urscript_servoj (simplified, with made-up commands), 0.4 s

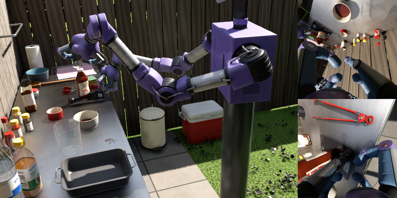R joints 33 39 66 -150 85 -16, 755 -555 35, 58 21 -79, -76 47 -44, 14, tips 0 0 178, 34 0 132, 0 34 132, -34 0 132. L joints 65 -15 78 62 -129 -10, 783 3 399, 53 -48 -70, -4 81 -59, 15, tips 0 0 179, 34 0 132, 0 -34 132, -34 0 132. Camera 519 1385 810, -4 -91 -41, -100 7 -6
right: servoj([0.5741, 0.6759, 1.1506, -2.6198, 1.4898, -0.2783])
right: rq_move(237)
right: set_thumb([0.000, 0.000, 0.178])
right: set_index([0.034, 0.000, 0.132])
right: set_middle([0.000, 0.034, 0.132])
right: set_ring([-0.034, 0.000, 0.132])
left: servoj([1.1357, -0.2627, 1.3628, 1.0814, -2.2483, -0.1790])
left: rq_move(236)
left: set_thumb([0.000, 0.000, 0.179])
left: set_index([0.034, 0.000, 0.132])
left: set_middle([0.000, -0.034, 0.132])
left: set_ring([-0.034, 0.000, 0.132])

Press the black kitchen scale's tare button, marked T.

right: servoj([0.5650, 0.7072, 1.2039, -2.6185, 1.5335, -0.2570])
right: rq_move(236)
right: set_thumb([0.000, 0.000, 0.179])
right: set_ring([-0.035, 0.000, 0.132])
left: servoj([1.1356, -0.2623, 1.3636, 1.0824, -2.2492, -0.1785])
left: set_thumb([0.000, 0.001, 0.179])
left: set_middle([0.000, -0.034, 0.133])
